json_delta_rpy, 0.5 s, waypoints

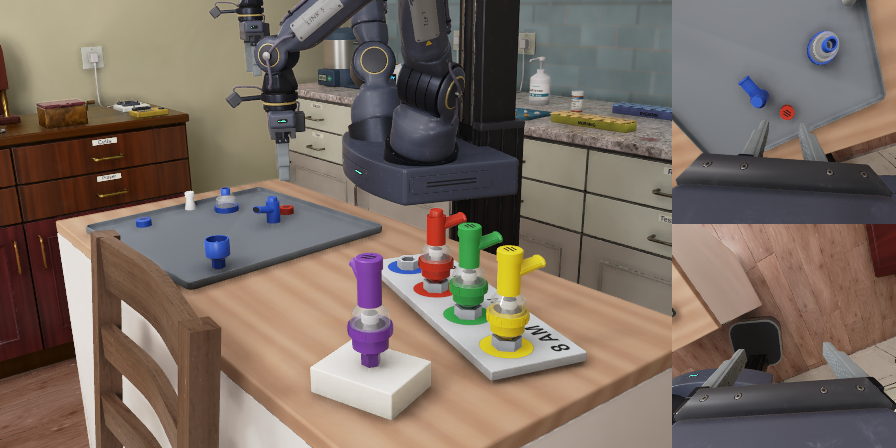R 352 -294 236, 0 0 -100, 0 -100 0, 110. L 381 244 91, 0 0 -100, -12 -99 0, 43. Base. Camera 620 1621 421, -23 -93 -30, -97 25 -3

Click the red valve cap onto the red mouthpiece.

{"right": {"position": {"x": -0.1, "y": 0.0, "z": -0.2}}, "left": {"position": {"x": -1.5, "y": -5.6, "z": -56.0}, "rotation": {"roll": -0.2, "pitch": -0.3, "yaw": -0.2}}}
